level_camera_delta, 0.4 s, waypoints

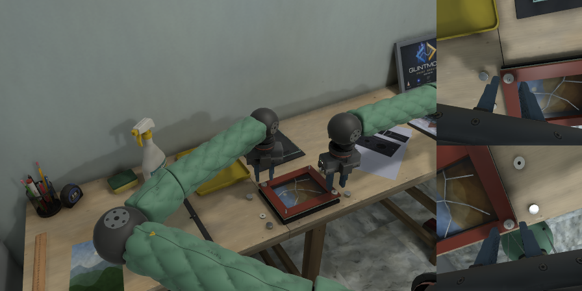R 296 771 786, 0 100 0, 97 0 26, 33. L 82 771 843, 0 100 0, 100 0 2, 33. Camera 844, -5 60 80, 100 9 0

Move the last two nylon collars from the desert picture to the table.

R500524499 L499525499
